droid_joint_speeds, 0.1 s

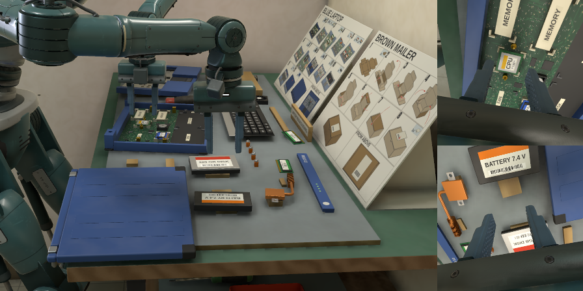R joints 85 41 -90 80 -95 86 -62, 550 -246 107, 4 -2 -100, -98 -20 -3, 42. L joints 97 25 -115 126 -98 68 -161, 307 68 59, 0 0 -100, 99 15 0, 44. Torso joints 420. Base. Camera 671 -1231 506, -12 92 -37, 99 15 3

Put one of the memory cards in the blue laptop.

[-0.04, -0.60, 0.00, -1.15, -0.06, -0.10, -0.13, 0.62, 0.24, 0.23, 0.26, -0.24, 0.49, 0.22, 0.25, 0.60, -0.001, 0.000, 0.000, 0.00]
